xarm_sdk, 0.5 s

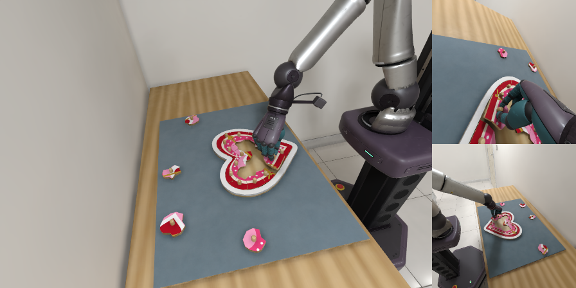R 456 39 69, -9 -8 -99, 75 65 -12, 2, tips 15 33 125, 16 57 126, 6 44 68, -10 41 60, -21 40 54. Base. Camera 673 514 561, -7 -76 -64, -98 18 -11
arm.set_servo_cartesian([456.4, 39.0, 68.8, -173.2, 0.1, 130.7])
arm.set_gripper_position(18)
arm.move_thumb(15.1, 33.1, 124.7)
arm.move_index(16.2, 56.5, 126.4)
arm.move_middle(6.2, 43.7, 67.6)
arm.move_ring(-9.7, 41.1, 59.8)
arm.move_little(-21.3, 40.3, 54.2)
base.move(0.0, 0.0, 0.0)

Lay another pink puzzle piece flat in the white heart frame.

arm.set_servo_cartesian([456.3, 33.3, 58.3, -172.6, 0.7, 129.5])
arm.set_gripper_position(0)
arm.move_thumb(15.9, 38.4, 123.5)
arm.move_index(17.0, 51.1, 124.9)
arm.move_middle(6.2, 43.7, 67.7)
arm.move_ring(-9.8, 41.4, 59.8)
arm.move_little(-21.0, 40.4, 54.1)
base.move(-0.1, -0.1, 0.0)
